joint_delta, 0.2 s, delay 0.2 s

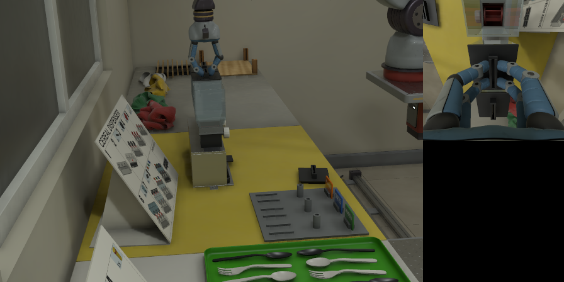R joints -6 45 75 0 60 5, 890 76 309, 0 0 -100, 100 2 0, 9, tips 19 -13 146, 18 13 146, -18 12 146, -18 -13 146. Torso joints 517. Base. Camera 976 1718 649, -5 -94 -33, -100 7 -4

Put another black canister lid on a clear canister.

R500500499500501501499t500499500m500500500r500500500 B500500500
